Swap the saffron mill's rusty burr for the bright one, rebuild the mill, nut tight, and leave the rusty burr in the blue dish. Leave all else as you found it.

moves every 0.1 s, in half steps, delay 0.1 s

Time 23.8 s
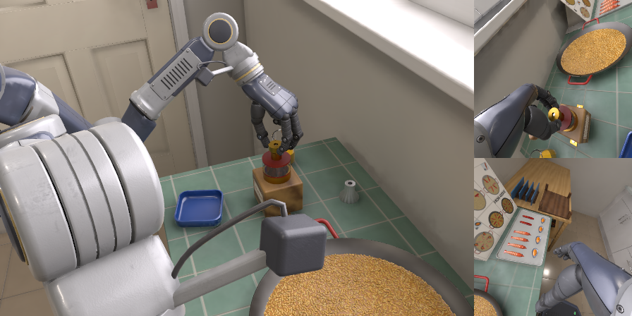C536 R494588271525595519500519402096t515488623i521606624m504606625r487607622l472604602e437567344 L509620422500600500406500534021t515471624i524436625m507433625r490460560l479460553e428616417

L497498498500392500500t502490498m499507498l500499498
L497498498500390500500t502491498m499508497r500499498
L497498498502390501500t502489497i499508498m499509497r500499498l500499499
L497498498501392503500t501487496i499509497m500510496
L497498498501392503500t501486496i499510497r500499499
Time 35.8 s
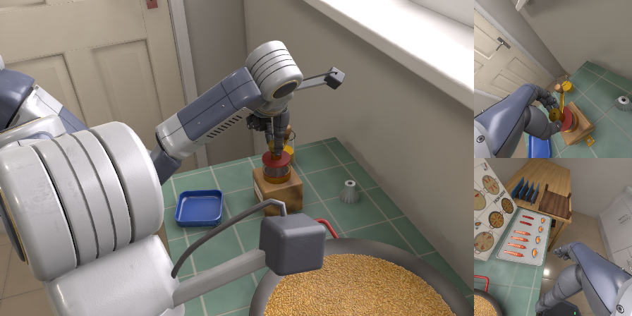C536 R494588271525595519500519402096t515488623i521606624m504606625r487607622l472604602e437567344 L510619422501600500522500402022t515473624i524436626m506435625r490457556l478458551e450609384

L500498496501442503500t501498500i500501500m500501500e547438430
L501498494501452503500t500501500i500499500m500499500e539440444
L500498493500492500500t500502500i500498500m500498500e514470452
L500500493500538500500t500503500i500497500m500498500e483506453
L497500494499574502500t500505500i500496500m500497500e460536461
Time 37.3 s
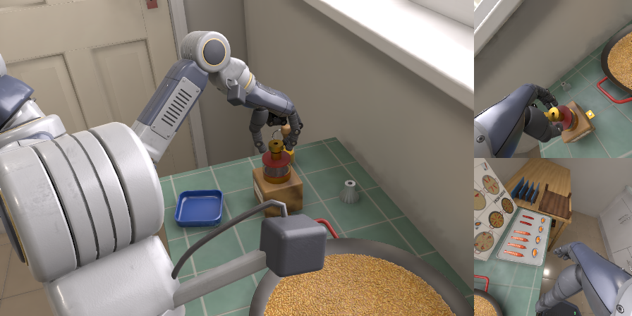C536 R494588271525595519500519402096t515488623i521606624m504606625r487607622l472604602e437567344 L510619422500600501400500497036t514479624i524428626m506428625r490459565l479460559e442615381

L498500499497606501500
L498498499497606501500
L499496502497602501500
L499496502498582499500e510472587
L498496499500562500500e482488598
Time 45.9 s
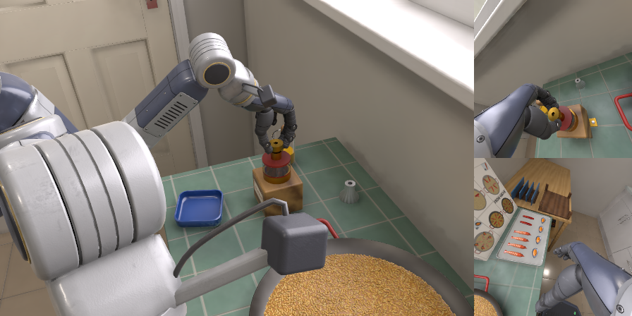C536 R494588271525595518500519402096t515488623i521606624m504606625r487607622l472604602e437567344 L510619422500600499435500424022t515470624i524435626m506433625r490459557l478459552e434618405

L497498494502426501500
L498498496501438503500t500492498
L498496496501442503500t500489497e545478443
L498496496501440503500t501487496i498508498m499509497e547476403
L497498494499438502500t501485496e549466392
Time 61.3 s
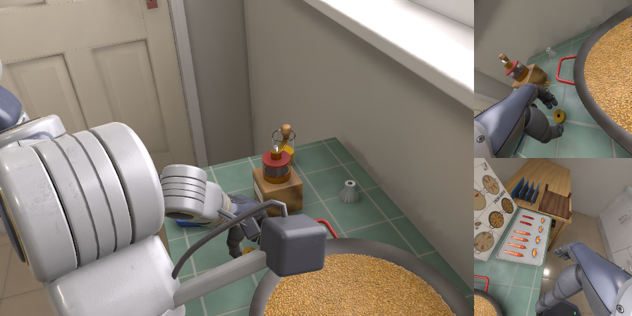C536 R494588271525595519500519402096t515488623i521606624m504606625r487607622l472604602e437567344 L494646384500600500437500422036t515478624i524428625m507427625r490459565l479461559e412629391

L505402515500492500500t500495500i499502500m500502500e570478520
R498500499 L512402530500492500500t500501500i500501500m500501500
L521412552500490500500
L529426570500486500500e561474498
L533444582499486502500i500499500e551476495
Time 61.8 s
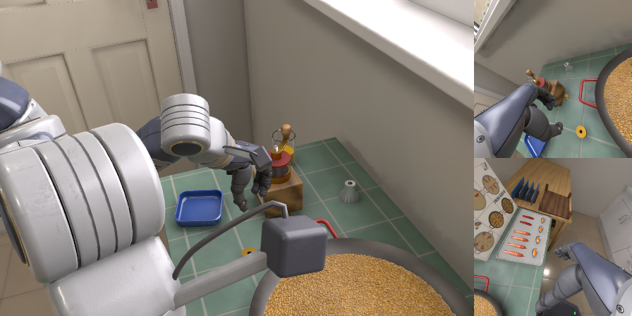C536 R494589271525595519500519402096t515488623i521606624m504606625r487607622l472604602e437567344 L499622395500600500445500416034t515478624i524429625m507429625r490459565l479461559e429622395

L536458586500486500500e546472513
L539464592501484498500
L537474591501486498500
L528504572500490500500
L519536548502492501500t500497500i500503500m500502500
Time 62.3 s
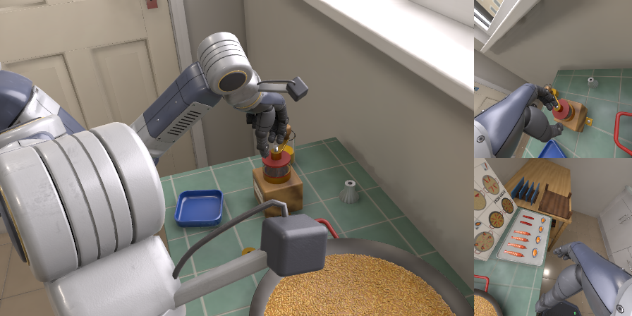C536 R494588271525595519500519402096t515488623i521606624m504606625r487607622l472604602e437567344 L508615419499600499456499410034t515478624i524428625m507429625r490459565l479461559e439616400

L509544521t500496500i500502500
L500536504t500498500i500502500
L497518498t500494499i500502500m500503500
L498504496501500498500t500501500i500499500m500499500
L499498497i500500501m500499500
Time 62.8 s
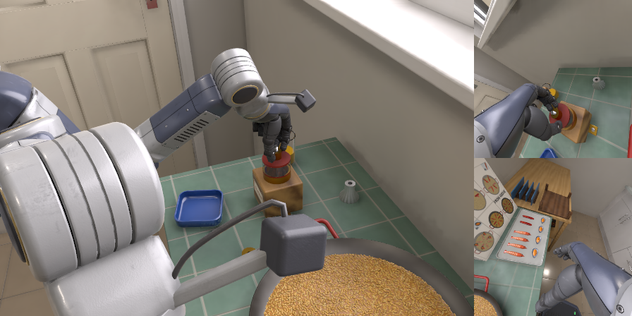C536 R494588271525595519500519402096t515488623i521606624m504606625r487607622l472604602e437567344 L510623422500600500458500409026t515472624i524431625m506432625r490459565l479461559e435618400

Lt500498500i500503500m500504500
Li500505500m500504500
Lt500496500i500506499m500505500
Lt500497500i500505500m500505500
Lt500497500i500502500m499500500
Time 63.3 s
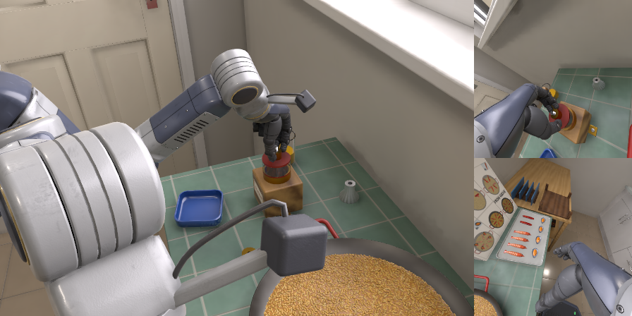C536 R494588271525595519500519402096t515488623i521606624m504606625r487607622l472604602e437567344 L510623422500600500458500409020t515470624i524436625m507436626r490459565l479461559e435618400

Li500499500m500499500
Lt500497501
hold
Lt500496500
Lt500494500
Lt500495498i499502499m500503499
Lt501488496i499506499m499507498r500500498l500499498
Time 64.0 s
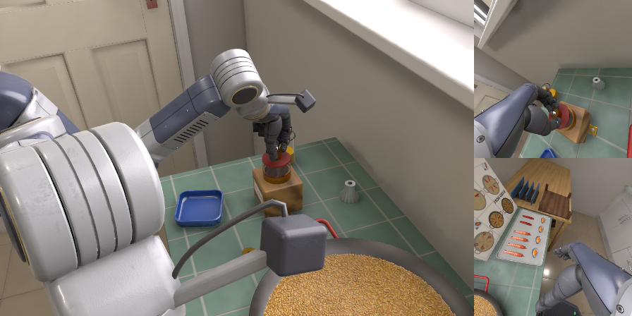C536 R494588271525595519500519402096t515488623i521606624m504606625r487607622l472604602e437567344 L510623421500600500457500410016t515466625i524435625m507434626r490459565l479461559e435618400

Lt501481492i499510497m499510496r500500497l501500497
Lt501480493i499510497m499510496l501500497
Lm500510496r500500497l501499498
Lt501487496i499506499m500507498r500500497l501500498
Ll500500498
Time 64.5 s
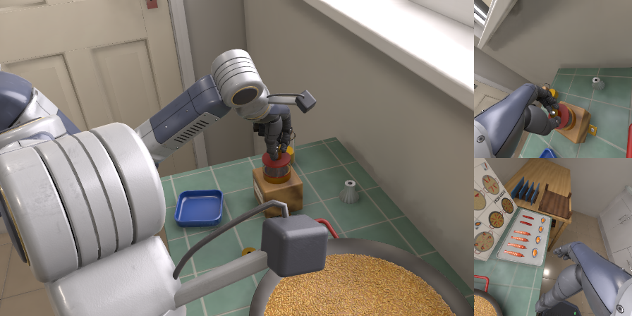C536 R494588271525595519500519402096t515488623i521606624m504606625r487607622l472604602e437567344 L510623421500600500457500410014t516465624i524437625m506436625r490459561l479460555e435618400

Lm500507497r500500497l500500498
Ll500500498
L498496499
L498484499t500486495r500499498l500499498
L497466498
L495446497t500484494i498507497m500508497
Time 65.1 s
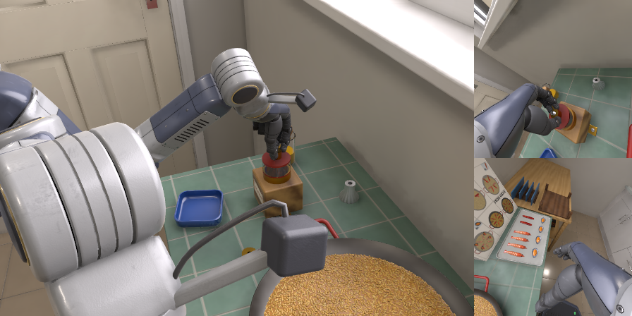C536 R494588271525595519500519402096t515488623i521606624m504606625r487607622l472604602e437567344 L510621422500600500457500409014t516465624i524437626m506436625r490459558l479460552e437617400

L491438492500504500500t500487496i498506498m500507498r499499499l500499499
L475454476501518498500m500508497
L459476460501530498500r499499499
L451492453503536499500t502485495i499507498m500510496r500499499
L450498450503536499500t502483494i499508498
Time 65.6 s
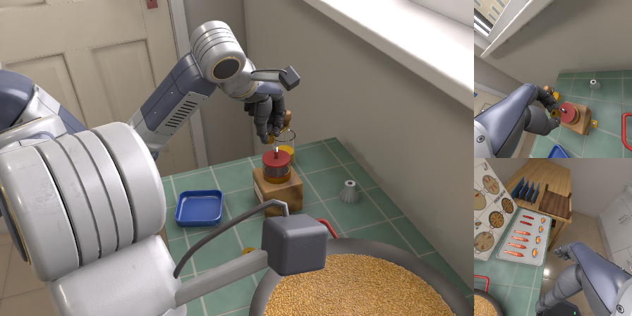C536 R494588271525595519500519402096t515488623i521606624m504606625r487607622l472604602e437567344 L504610416501600501444501417014t514464624i523437625m506435626r490458556l478458551e436618400

L452502451503536499500t503481493i499509497m499511495
L454508452501536498500
L454516455502536497500t503482493
L457524459502536497500m500511496
L461542463501538498500
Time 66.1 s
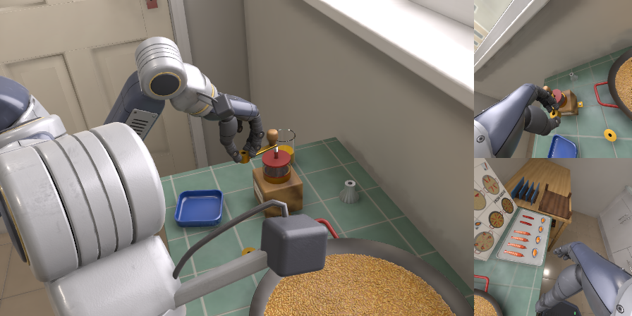C536 R494588271525595519500519402096t515488623i521606624m504606625r487607622l472604602e437567344 L491613403504600503419505441013t515464624i524437625m505435625r490457556l478458551e421626396

L465560468501536498500
L476578477501532498500
L486594485501528498500
L492602493499524497500
L497600498499520497500
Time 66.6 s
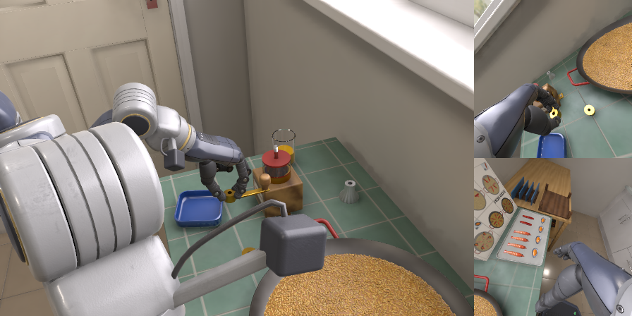C536 R494588271525595519500519402096t515488623i521606624m504606625r487607622l472604602e437567344 L485634397505600502405506469013t515464624i524437625m506435625r490457556l478458551e393630385

L497584501501516498500
L499566502501512498500
L500544500
L498524499501502498500t501487495i499506498m500508496
L497510501t500495499i500502500m500503499
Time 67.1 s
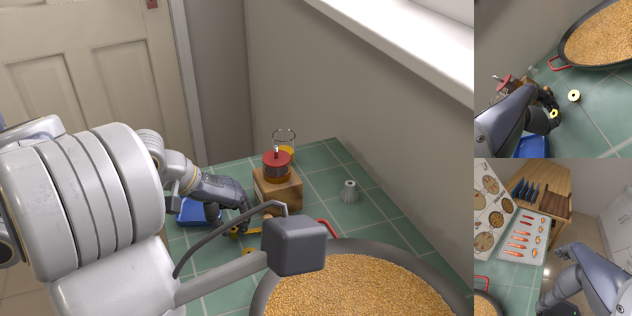C536 R494588271525595519500519402096t515488623i521606624m504606625r487607622l472604602e437567344 L485652397506600501402507480013t515464624i524437625m506435625r490457556l478458551e384629380

Lt500501500i500499500m500499500
Lt500502500i500498500m500498500
Lt500503500i500497500m500497500
Lt500503500i500496500m500496500
Lt500509500i500495500m500495500r500502504l500501504
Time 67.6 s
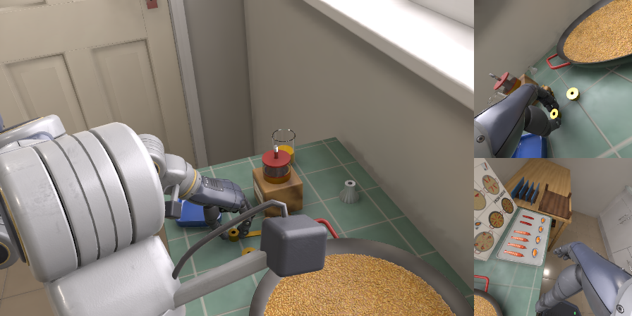C536 R494588271525595519500519402096t515488623i521606624m504606625r487607622l472604602e437567344 L485653397507600502402507480020t515467624i524434625m506432626r490457556l478458551e383629380

Li499497500m500498500r500501504l500501503
Lm500501500r500502507l501502506
Ll500500503
Lr500500503l500500503
Lr500500502l500500502
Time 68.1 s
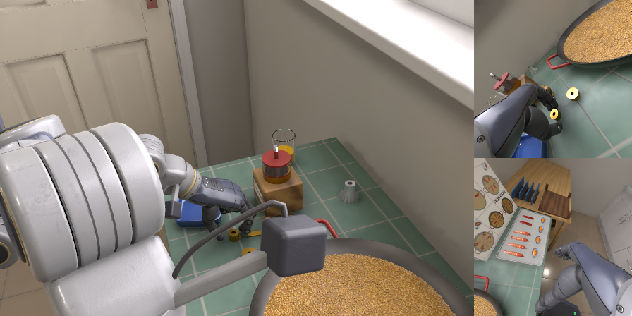C536 R494588271525595519500519402096t515488623i521606624m504606625r487607622l472604602e437567344 L485653397507600502402507480030t515476624i523430625m506430626r490460563l478460557e383629380

Lr500500502
Lr500500502
Ll501500501
L498496499t500505500i500496500m500496500r500500501
L498482499t500513500i500487500m500487500
L500464500500502500500t500518500i500482500m500482500l500501501
L503436502503512502500
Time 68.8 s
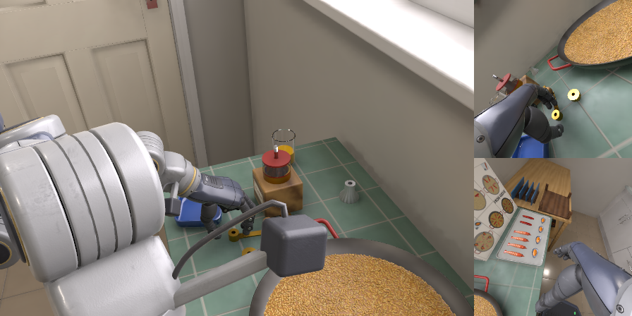C536 R494588271525595519500519402096t515488623i521606624m504606625r487607622l472604602e437567344 L485649397507600502402507481054t515487624i523418626m506418626r490460566l479461559e385629381

L508416507508522502500
L515416514510528503500
L522428522511532504500
L528444528512534503500
L530458531513536501500e568488551
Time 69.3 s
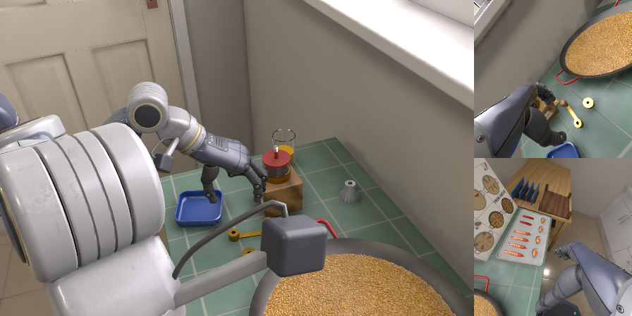C536 R494588271525595519500519402096t515488623i521606624m504606625r487607622l472604602e437567344 L490630402506599510400505508068t515495624i523412625m506412626r490460566l479461560e405630391

L532468532513536501500
L531474534512534500500
L532480532513534498500
L533484535513534498500
L533486535514534496500
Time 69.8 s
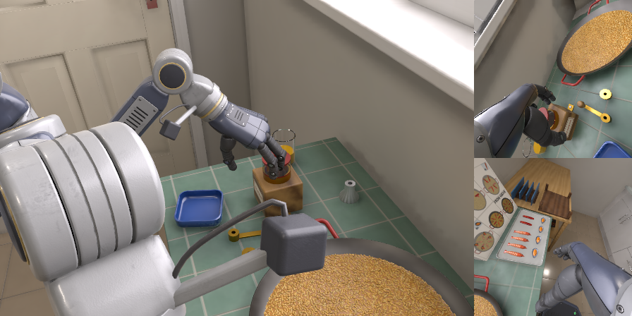C536 R494588271525595519500519402096t515488623i521606624m504606625r487607622l472604602e437567344 L500623412511598519409502540068t515495624i523412625m506412626r490460566l479461560e418625403

L533486535512536495500
L533488535512534495500
L530494531510532494500
L520514521507522495500
L510534510504512498500t500498500
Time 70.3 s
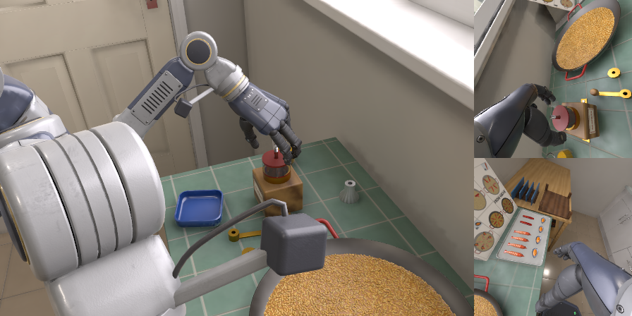C536 R494588271525595519500519402096t515488623i521606624m504606625r487607622l472604602e437567344 L509622421521595524424500565068t515495624i523412625m506412626r490460566l479461560e424621410

L503540502t501493500i500503500m500503499r500500499l500500499
L498534499t500498500m500502500r500501500
L497520498501500498500t500493500i500504500m500503500r500500499
Lt500502500i501500500m501500500r500500501
Li500499500l501500500
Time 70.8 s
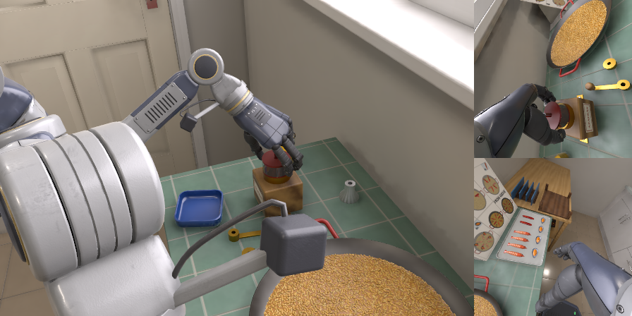C536 R494588271525595519500519402096t515488623i521606624m504606625r487607622l472604602e437567344 L509630422522594524426500567060t515490624i524415625m506414625r490460566l478461559e421623408

Lt500497500i500504500m500504500
Li500505500m500505500
Li500505500m500505500
Lt500501500i500505500m500505500
Lt500499500i500501500m500501500
Lt500492500i500502500m500502500r500500498
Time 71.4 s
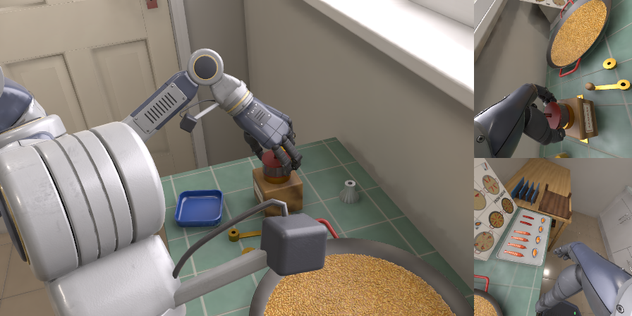C536 R494588271525595519500519402096t515488623i521606624m504606625r487607622l472604602e437567344 L510630422522594524426500567055t515489624i524420625m507419625r490460567l479461559e421623408

Lt501484499i499505500m500505499r500500497l500500498
Lt501481497i499507499m500508498r500500497
Li499508499r500500497l501500497
Lt501482497i499510499m500510498r500500497
Lr500500497l501499497
Lr500500497
hold
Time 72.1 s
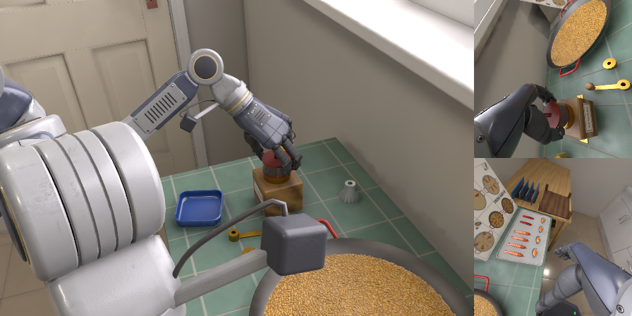C536 R494588271525595519500519402096t515488623i521606624m504606625r487607622l472604602e437567344 L509630422522594524426500567051t515486624i524420625m507419625r490460560l479460554e421623408

L498496499r500499497l500500498
L498482499
L498466499
L499450497r499499498l500499499
L497440498
L496434500
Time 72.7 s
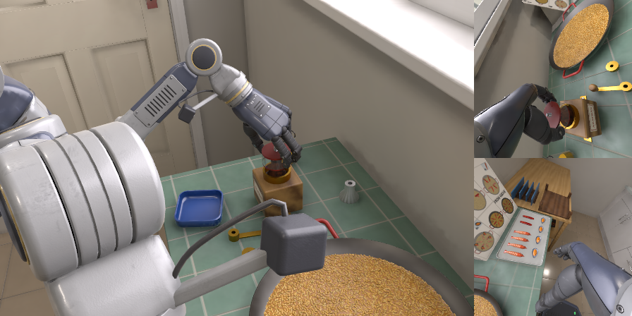C536 R494588271525595519500519402096t515488623i521606624m504606625r487607622l472604602e437567344 L510622422522594524426500567051t515486624i524420625m507419625r490459557l479460552e426620412

L491438504500498500500r500498499l500499499
L466464522500492500500
L440492544500486500500
L426514556500484500500
L424526560500482500500
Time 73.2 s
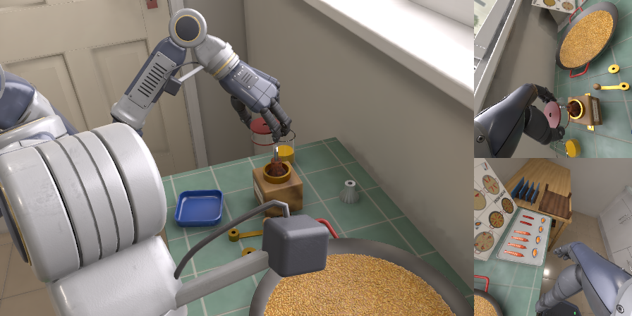C536 R494588271525595519500519402096t515488623i521606624m504606625r487607622l472604602e437567344 L501613429521594526421501562051t515486624i524420625m507419625r490457556l478459551e423620414

L428542556502482501500
L435558548501484503500
L449574535499486502500
L464586526500488500500
L480594514502490501500
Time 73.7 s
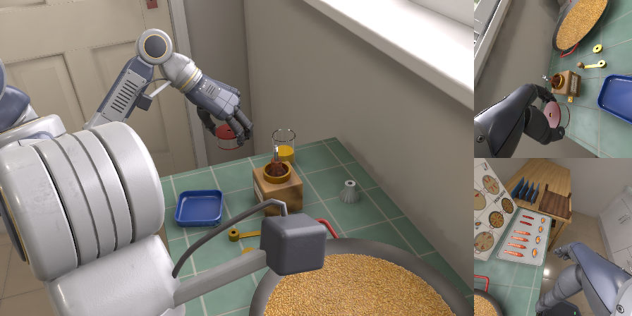C536 R494588271525595519500519402096t515488623i521606624m504606625r487607622l472604602e437567344 L484629442516595528413500549051t515486624i524420625m507419625r490457556l478459551e409627403

L491596504502492501500
L497580498500494500500
L499560497501496498500
L498538499
L497522498t500487498i500507499m499507498
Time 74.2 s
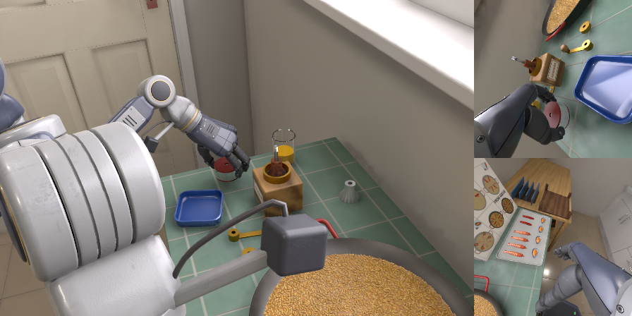C536 R494588271525595519500519402096t515488623i521606624m504606625r487607622l472604602e437567344 L482650444514594530410500544051t515486624i524420625m507419625r490457556l478459551e402630394

L498508499t500496500i500502500m500503500
L499502497t500501500i500499500m500499500
Lt500502500i500497500m500498500
Lt500502500i500496500m500496500
Lt500504500i500496500m500496500
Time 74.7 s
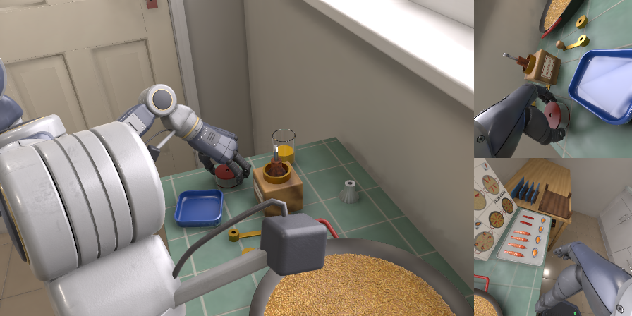C536 R494588271525595519500519402096t515488623i521606624m504606625r487607622l472604602e437567344 L482652444515594530410500544056t515488624i524418625m506417625r490457556l478459551e402630393

Lt500506500i500495500m500495500r500502504l500500503
Lm500497500r500501504l500501503
Lr500502507l501502506
Ll500501503
Lr500500503l500500503
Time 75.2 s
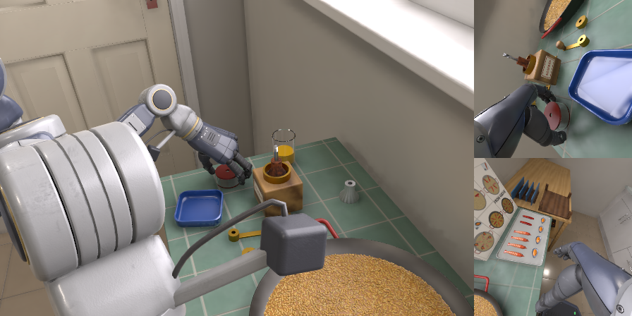C536 R494588271525595519500519402096t515488623i521606624m504606625r487607622l472604602e437567344 L482652444515594530410500544067t515494624i524413625m506412625r490459562l479460556e402630393

Lr500500502l500500502
Lr500500502
hold
Lr500500501l500500501
L498496499i500499500
L498484499
L498468499t500496500i500504500m500504500l501501501
